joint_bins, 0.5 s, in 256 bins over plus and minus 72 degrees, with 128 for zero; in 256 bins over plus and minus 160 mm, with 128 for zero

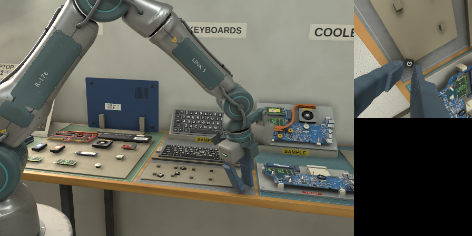R joints 36 29 104 10 32 61, 531 -339 23, 27 -8 -96, 92 -25 28, 18. Torso joints 27. Base. Camera -217 -658 427, 77 58 -27, 60 -80 2

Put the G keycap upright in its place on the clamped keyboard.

128 130 129 129 126 127 52 128 128 128 128
